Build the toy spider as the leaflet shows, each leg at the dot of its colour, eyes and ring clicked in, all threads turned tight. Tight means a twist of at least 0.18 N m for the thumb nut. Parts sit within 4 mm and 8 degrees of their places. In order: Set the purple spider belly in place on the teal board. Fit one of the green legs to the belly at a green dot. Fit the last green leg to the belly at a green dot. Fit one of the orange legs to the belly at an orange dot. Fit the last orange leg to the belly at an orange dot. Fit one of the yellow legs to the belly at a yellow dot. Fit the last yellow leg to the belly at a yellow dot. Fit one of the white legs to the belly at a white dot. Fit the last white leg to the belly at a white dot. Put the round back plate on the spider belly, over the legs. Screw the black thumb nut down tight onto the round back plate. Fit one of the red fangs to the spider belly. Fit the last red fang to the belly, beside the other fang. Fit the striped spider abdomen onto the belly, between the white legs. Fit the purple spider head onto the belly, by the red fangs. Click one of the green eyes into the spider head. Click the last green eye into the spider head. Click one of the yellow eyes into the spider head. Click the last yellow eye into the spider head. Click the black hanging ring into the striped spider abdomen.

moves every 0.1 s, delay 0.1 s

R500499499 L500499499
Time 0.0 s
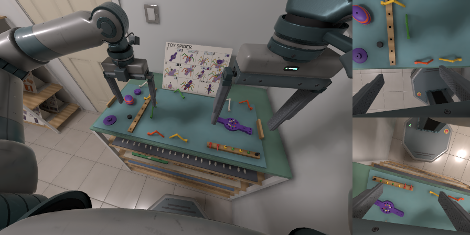C551 R544564296500600500401500513128e619530314 L463591341500600500599500487128e382542328 E508551

B501503500
B503510501
B507521502
B510532503
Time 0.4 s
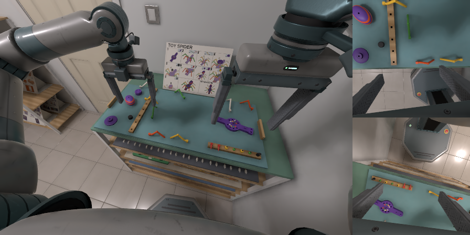C551 R543564296500600500401500513128e618530315 L463590341500600500599500487128e381542328 E507551

B513541504
B515549504
B517555505
B519560505
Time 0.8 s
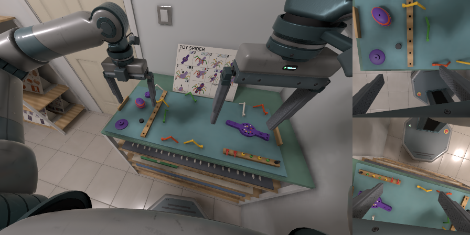C551 R543564296500600500401500513128e621530313 L463591341500600500599500487128e384542327 E508551

B520563506
B520565506
B520565506
L500499498 B519563506
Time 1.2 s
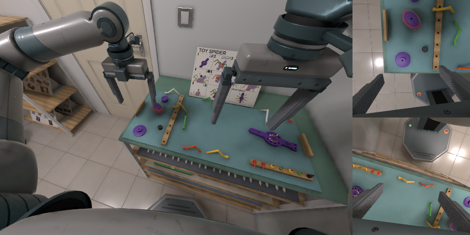C551 R544564296500600500401500513128e622530313 L463591341500600500599500487128e385542326 E508551

B518559506
B516553505
B515546504
B512538503
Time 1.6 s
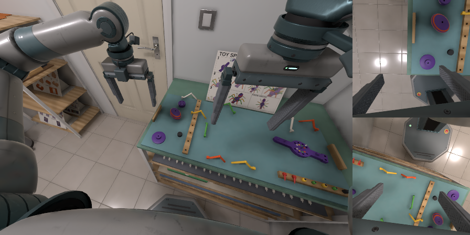C551 R544564295500600500401500513128e622529313 L463591341500600500599500487128e385542326 E508551

R503500498 B509528502
B505517502
B502507501
hold
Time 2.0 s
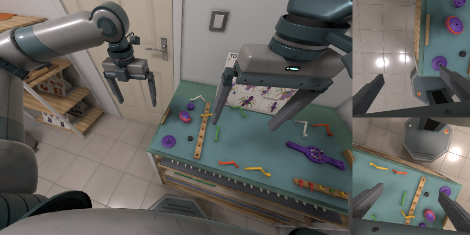C551 R544564295500600500401500513128e621530313 L464591340500600500599500487128e383542327 E508551

hold
hold
hold
hold
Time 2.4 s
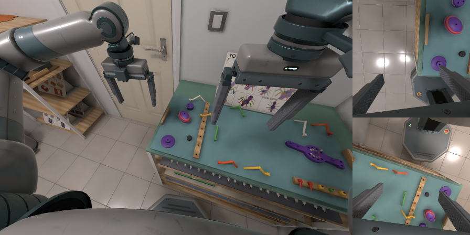C551 R544564296500600500401500513128e618530315 L463591341500600500599500487128e381542328 E508551

hold
hold
hold
E492500
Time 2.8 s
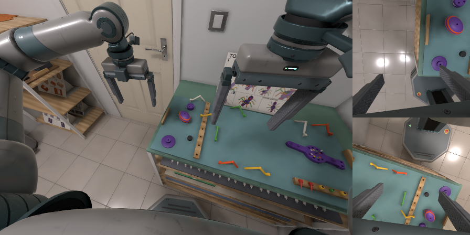C551 R544564296500600500401500513128e619530315 L463591341500600500599500487128e381542328 E508551

E469499
E436498
E402497
E379496
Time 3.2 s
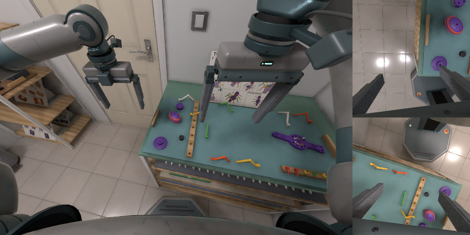C551 R533564301500600500400500497128e604530331 L446591333500600500600500503128e368542308 E499550

E372496
E383496
E409497
E445498
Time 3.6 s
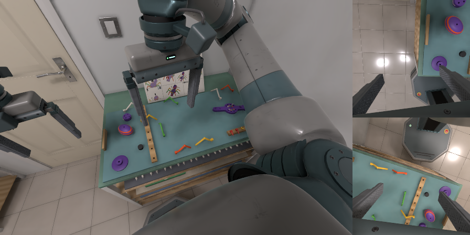C550 R493565306500600500415500448128e540530368 L402591291500600500585500552128e347542230 E469549

hold
hold
hold
hold
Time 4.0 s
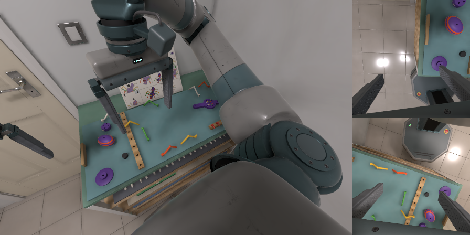C549 R483565304500600500423500437128e521530372 L395591277500600500578500563128e348542209 E461549

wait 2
R505499505500503500460e515497503
R510499513500508500460e535489505
R519499527500517500460e565481506
R528500540500525500460e589477503
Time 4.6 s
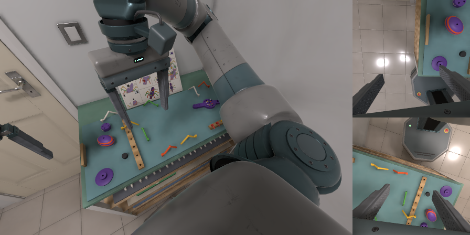C549 R484565306501600500421500439088e525529373 L395591277500600500578500563128e348542209 E461549

R536499551500532501500e605481498
R541499558500536501500e603495494
R542499561500538501500e591511492
R543499562500539500500e581518489
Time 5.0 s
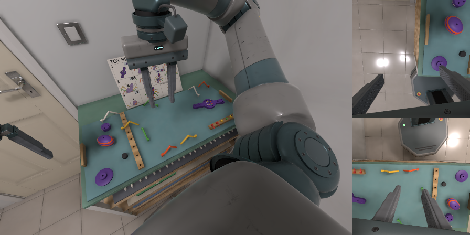C549 R494565321500600499405500468048e556522373 L395591277500600500578500563128e348542209 E461549

R542499562501539500500e575513483
R542500562501539500500e568514481
R542503562501539500500e559517481
R543508562501539499500
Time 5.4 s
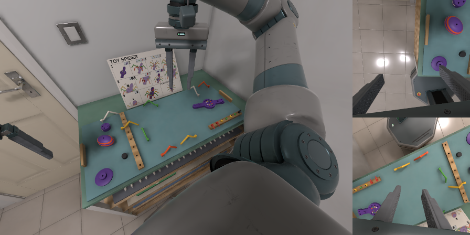C549 R507565342499600499401500513048e583527368 L395591277500600500578500563128e348542208 E461549

R543522563501539499500
R542537563501539499500
R542550562501539499500
R542556562502539499500
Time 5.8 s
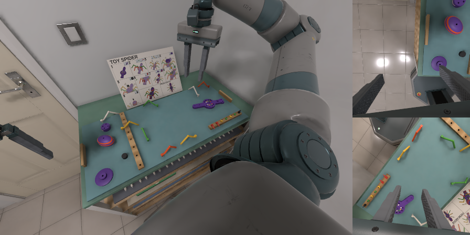C549 R521571364499600498416500555048e600536362 L395591277500600500578500563128e348543209 E461549

R542559561502538499500
R540559559502537499500
R534560551502532499500
R527560541502526499500
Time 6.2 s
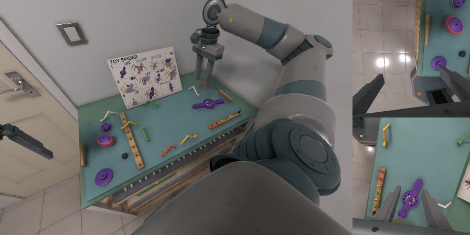C549 R535591384499600498448501586048e611546355 L394591277500600500578500563128e348543209 E461549

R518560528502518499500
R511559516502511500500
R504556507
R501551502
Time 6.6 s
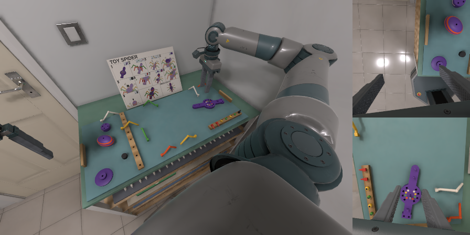C549 R543611396500600499471501596048e615551352 L394591277500600500578500563128e348543208 E461549

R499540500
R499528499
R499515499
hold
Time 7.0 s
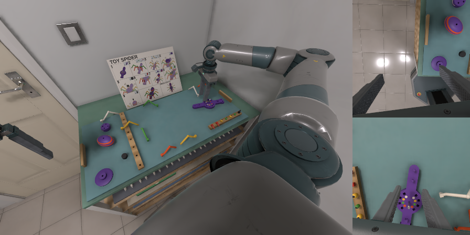C549 R543626396500600500472500596048e616553352 L394591277500600500577500563128e348543208 E461549

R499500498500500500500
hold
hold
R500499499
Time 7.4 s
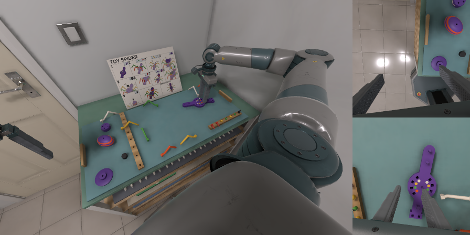C549 R543628396500600500472500596048e615554352 L394591277500600500578500563128e348543209 E461549

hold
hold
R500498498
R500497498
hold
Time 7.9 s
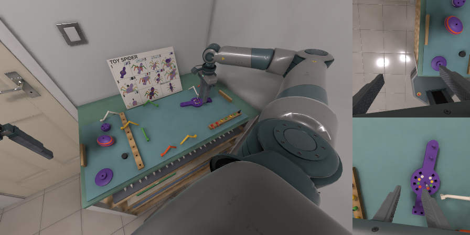C549 R543628396500600500472500596048e615554352 L394591277500600500578500563128e348543209 E461549

hold
hold
R499494499
R496490499
R488489501
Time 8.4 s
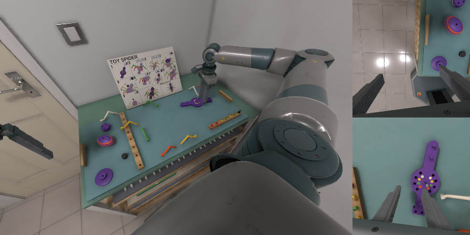C549 R543627396500600500472500596048e616554352 L394591277500600500578500563128e348543209 E461549

R477491504500501500500e481497516
R464495507e470496523 Le500500500
R456498509500502500500
R457502509
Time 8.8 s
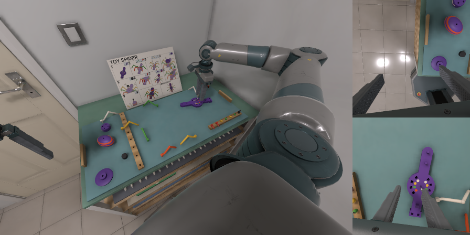C549 R536625398500600500473500596048e611553356 L394592277500600500578500563128e347543209 E461549

R465504507
R478507504501501500500
R489507501
R496505500
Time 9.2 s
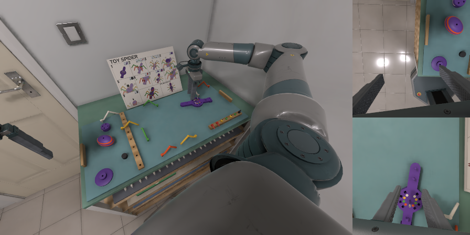C549 R524626400500600499475501597048e601552363 L395591277500600500578500563128e348542208 E461549

R499502499
hold
hold
hold
